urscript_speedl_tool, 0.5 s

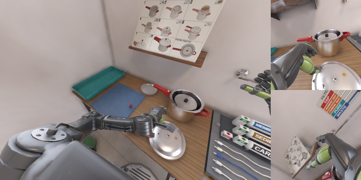R 374 171 220, -46 -16 88, 89 -10 45, 96, tips 15 -12 123, 21 106 124, 4 106 125, -13 107 122, -28 104 102. L 172 497 274, 49 86 9, -30 27 -92, 52, tips 15 -13 125, 21 -80 126, 4 -80 126, -13 -81 121, -27 -83 109. Base. Head 26 44. Camera 645, 0 69 72, 100 0 0

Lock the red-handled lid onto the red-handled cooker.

speedl(in_tool([0.000, -0.001, 0.001, 0.00, 0.00, 0.00]), a=5) # right
rq_move(0) # right
set_thumb([0.000, 0.000, 0.000]) # right
set_index([0.000, 0.000, 0.000]) # right
set_middle([0.000, 0.000, 0.000]) # right
set_ring([0.000, 0.000, 0.000]) # right
set_little([0.000, 0.000, 0.000]) # right
speedl(in_tool([-0.148, 0.119, -0.014, -0.26, 0.46, -0.32]), a=5) # left
rq_move(116) # left
set_thumb([0.000, 0.000, 0.000]) # left
set_index([0.000, 0.000, 0.000]) # left
set_middle([0.000, 0.000, 0.000]) # left
set_ring([0.000, 0.000, 0.000]) # left
set_little([0.000, 0.000, 0.000]) # left
set_base([0.000, 0.000, 0.000])
set_head([0.00, 0.00])
